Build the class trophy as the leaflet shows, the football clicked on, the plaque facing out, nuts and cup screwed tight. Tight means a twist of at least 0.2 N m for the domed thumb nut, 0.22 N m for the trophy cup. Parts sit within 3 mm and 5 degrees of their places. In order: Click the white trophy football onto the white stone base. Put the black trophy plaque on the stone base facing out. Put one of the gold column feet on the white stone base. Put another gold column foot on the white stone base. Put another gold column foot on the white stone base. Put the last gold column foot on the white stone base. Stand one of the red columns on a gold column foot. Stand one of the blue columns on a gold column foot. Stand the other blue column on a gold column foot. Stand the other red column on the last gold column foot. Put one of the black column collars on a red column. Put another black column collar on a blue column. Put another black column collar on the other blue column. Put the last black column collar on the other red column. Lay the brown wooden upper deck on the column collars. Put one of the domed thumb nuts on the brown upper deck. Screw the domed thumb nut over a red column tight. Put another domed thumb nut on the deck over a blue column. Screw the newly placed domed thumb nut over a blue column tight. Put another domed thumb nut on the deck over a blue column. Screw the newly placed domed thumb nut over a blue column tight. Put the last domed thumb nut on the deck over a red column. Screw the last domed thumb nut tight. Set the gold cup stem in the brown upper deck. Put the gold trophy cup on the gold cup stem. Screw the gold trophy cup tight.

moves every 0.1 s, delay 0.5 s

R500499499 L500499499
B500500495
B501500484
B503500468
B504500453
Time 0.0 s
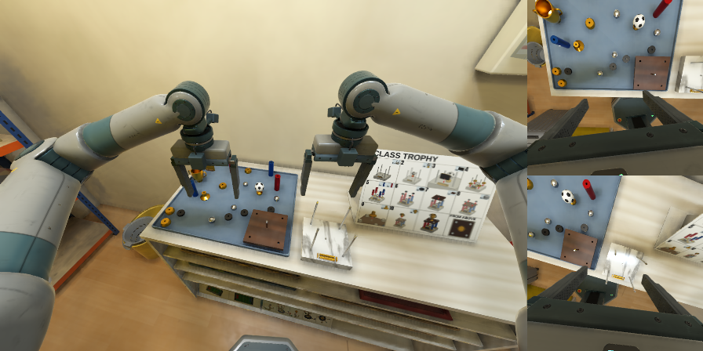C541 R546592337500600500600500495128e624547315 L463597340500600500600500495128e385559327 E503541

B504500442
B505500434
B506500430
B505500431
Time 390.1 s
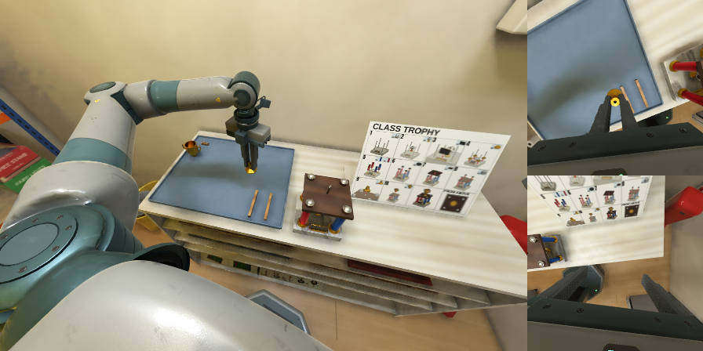C549 R637563291500600500588500453128e658520212 L491612359500600501587500451019e407555360 E528549

L564475471e574478501
L562476472e569466496
L556479475e561467493
L549482478501499499500e552475492
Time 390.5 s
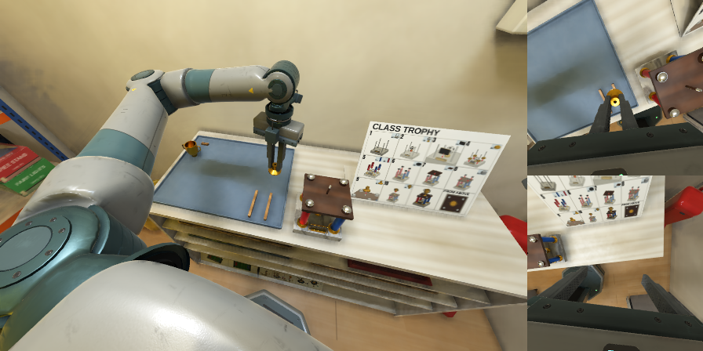C549 R637564291500600500588500453128e657520212 L512604350500600500588500452019e430550367 E528549

L540486482e543485492
L532489485
L523492490
L515495492
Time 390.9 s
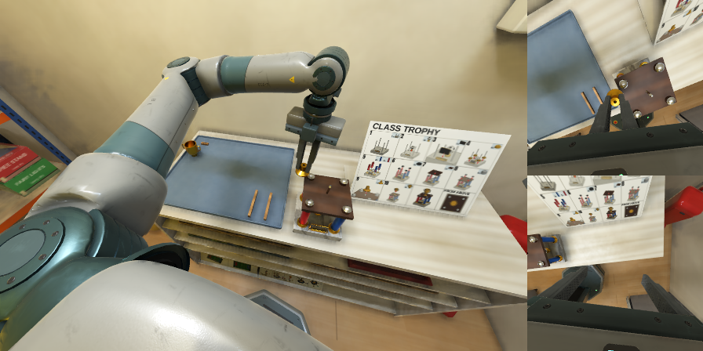C549 R637563291500600500588500453128e657520212 L533596342499600500588501452019e454543369 E528549

L508497495
hold
hold
hold
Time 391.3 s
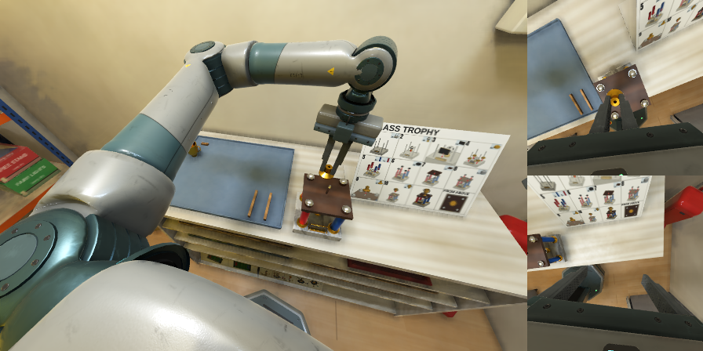C549 R637564291500600500588500453128e657520212 L547592336499600500588501452019e469536366 E528549

hold
hold
L498499500
L497499500
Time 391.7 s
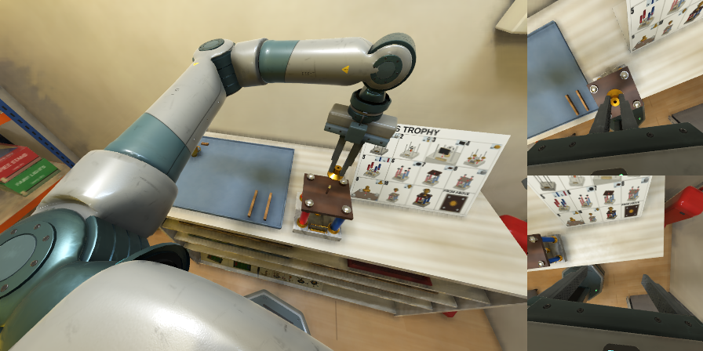C549 R637564291500600500588500453128e657520212 L551591334500600501588500452019e474535365 E528549

hold
hold
hold
hold
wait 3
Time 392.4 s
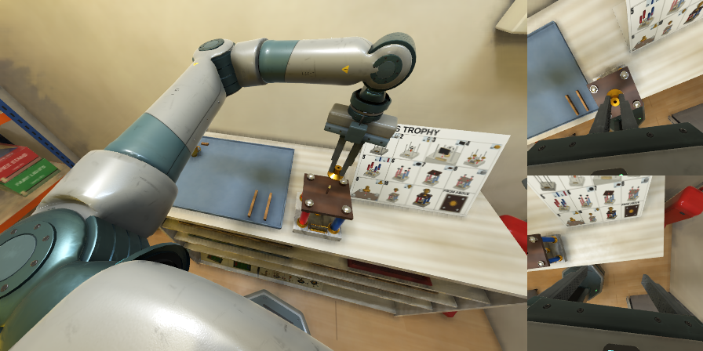C549 R637564291500600500588500453128e657520212 L551591334500600501588500452019e473535365 E528549

L496503496
L494508491
L492512488
L492514488
L493514491499500500500
L495514495
L497513498
L498513499
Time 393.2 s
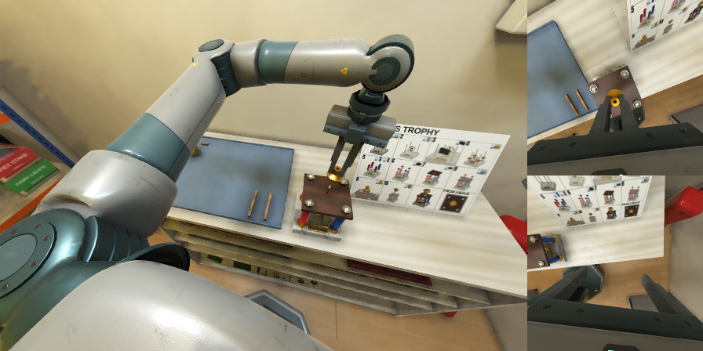C549 R637564291500600500588500453128e657520212 L550592332500600501588500452019e473536365 E528549

L499512499
L499510499
L499506499
hold
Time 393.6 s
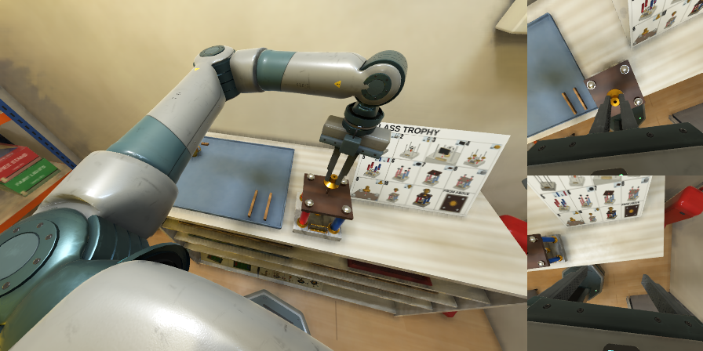C549 R637564291500600500588500453128e657520212 L549596330500600500588500452019e473539366 E528549

hold
hold
L498503500
L498507500
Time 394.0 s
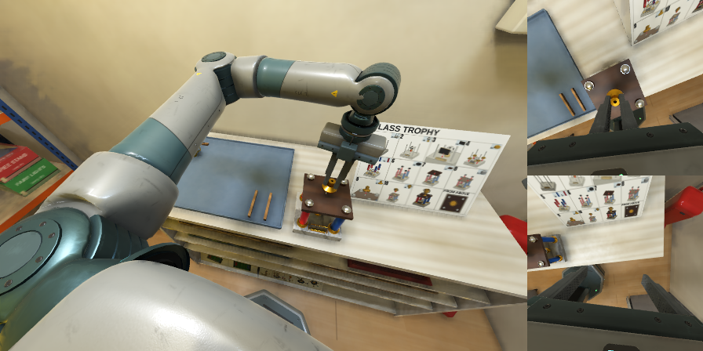C549 R637564291500600500588500453128e657520212 L549600330500600500588500452019e473541366 E528549

L498512500
L499515500
L499514499
L499511500
hold
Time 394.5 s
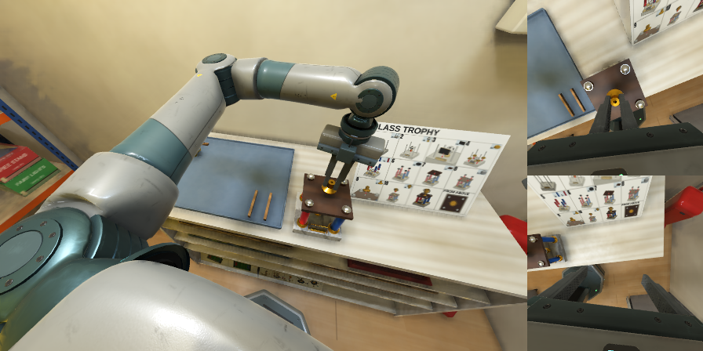C549 R637564291500600500588500453128e657520212 L549601330500600500588500452019e473542366 E528549

L498503500
hold
hold
hold
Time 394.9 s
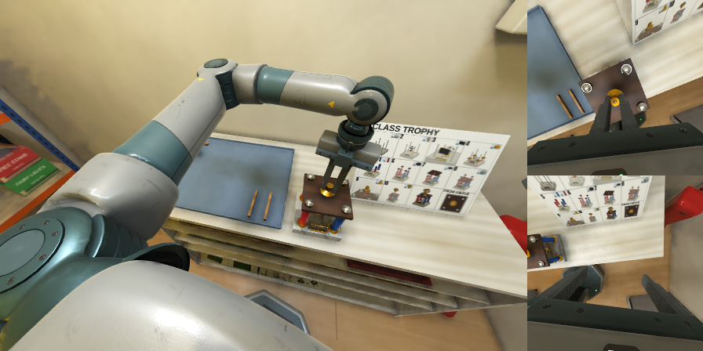C549 R637564291500600500588500453128e657520212 L549606330500600500588500452019e473545366 E528549

L499500500500500500514
L499500499500500500511
hold
L499499499
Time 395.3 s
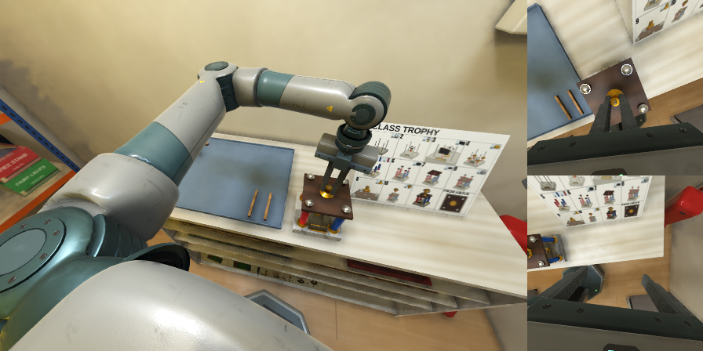C549 R637564291500600500588500453128e657520213 L549608330500600500588500452019e472546366 E528549

hold
hold
L498492500
L498484500
L498468500
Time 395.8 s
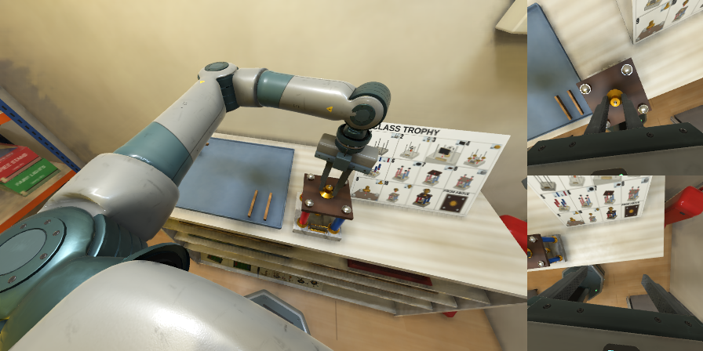C549 R637564291500600500588500453128e657520212 L549608330500600500588500452030e473546366 E528549

L495455501500499500500
L484451508501496500500e485468500
L471456516500492500500e468473503
L456474526500489500500e451486506
L445491533500486500500e438499507
